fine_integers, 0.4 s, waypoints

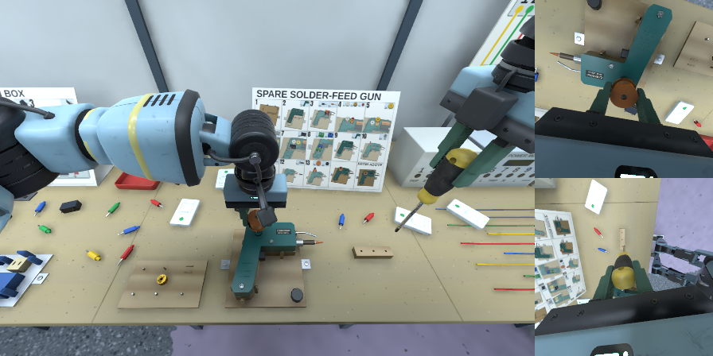R 416 -267 297, 0 0 -100, -98 -22 0, 31. L 450 21 114, 0 1 -100, -1 100 1, 42. Base. Head 0 45. Camera 203 0 492, 71 0 -71, 0 -100 0
41611,-26748,29681,24486,-19679,-8,3089,45033,2119,11400,80,-31397,-114,4163,0,0,0,-16,7858

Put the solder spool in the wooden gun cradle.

41612,-26719,29699,24487,-19679,-7,35,43364,511,13627,120,-31445,-191,3675,29,-22,5,-12,7836
